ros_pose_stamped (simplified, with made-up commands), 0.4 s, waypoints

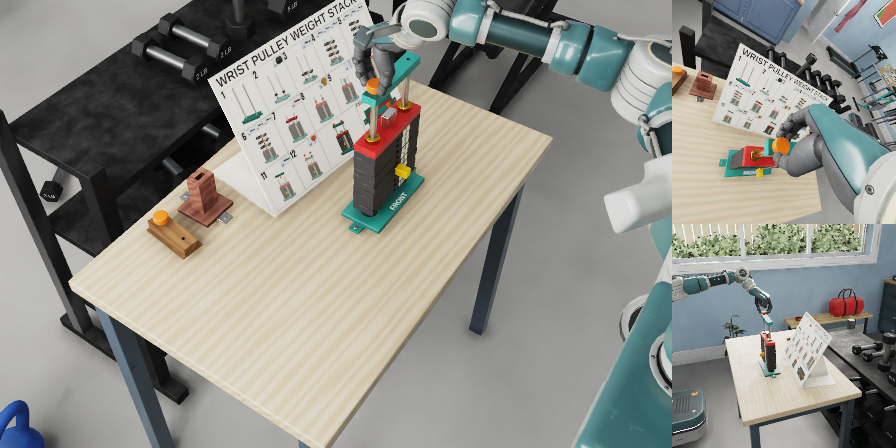R 633 -442 327, 0 1 -100, 91 -41 0, 21, tips 14 29 124, 23 64 125, 6 66 126, -10 43 56, -22 42 51. Base. Camera 122 432 1108, 37 -55 -75, -83 -56 0
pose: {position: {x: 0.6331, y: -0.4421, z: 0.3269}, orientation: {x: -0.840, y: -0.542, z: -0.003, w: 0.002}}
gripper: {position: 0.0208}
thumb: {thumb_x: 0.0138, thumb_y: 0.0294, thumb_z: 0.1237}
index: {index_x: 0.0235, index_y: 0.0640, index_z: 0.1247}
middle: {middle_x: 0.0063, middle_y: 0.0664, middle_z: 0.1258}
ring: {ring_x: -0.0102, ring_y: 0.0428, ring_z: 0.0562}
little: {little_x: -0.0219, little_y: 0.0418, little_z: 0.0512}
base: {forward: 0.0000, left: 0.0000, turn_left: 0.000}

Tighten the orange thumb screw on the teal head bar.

pose: {position: {x: 0.6326, y: -0.4430, z: 0.3271}, orientation: {x: -0.909, y: -0.416, z: -0.003, w: 0.002}}
gripper: {position: 0.0055}
thumb: {thumb_x: 0.0173, thumb_y: 0.0528, thumb_z: 0.1153}
index: {index_x: 0.0217, index_y: 0.0526, index_z: 0.1217}
middle: {middle_x: 0.0053, middle_y: 0.0516, middle_z: 0.1205}
ring: {ring_x: -0.0103, ring_y: 0.0432, ring_z: 0.0561}
little: {little_x: -0.0213, little_y: 0.0410, little_z: 0.0518}
